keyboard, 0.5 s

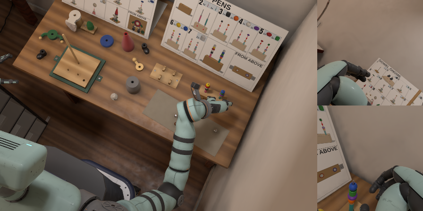R 213 1251 405, 14 82 56, 97 -1 -24, 14, tips 14 21 91, 15 57 92, 5 37 62. L -519 1158 489, 94 1 34, 34 9 -94, 81, tips 13 10 103, 18 -89 104, 3 -89 105. Base. Camera 1368, -1 96 29, 100 1 0

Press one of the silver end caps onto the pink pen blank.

R> a65 f34 s25 k1 q18 x1
